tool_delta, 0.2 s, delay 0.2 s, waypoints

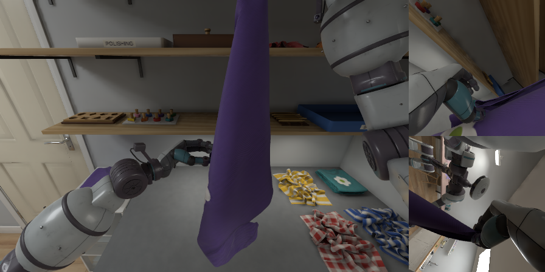R 99 -130 384, -98 20 -2, 2 0 -100, 0, tips 21 48 154, 31 64 155, 7 62 153. L 20 285 455, 100 7 -2, -2 -1 -100, 52, tips 21 -22 153, 30 -95 154, 6 -94 154. Base. Head 0 26. Camera 1529, 0 43 90, 100 0 0

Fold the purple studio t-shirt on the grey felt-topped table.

R500500500t505539481i497472487m500489495 L514500499500500500501t499501500i499500500 B500500500 E500499
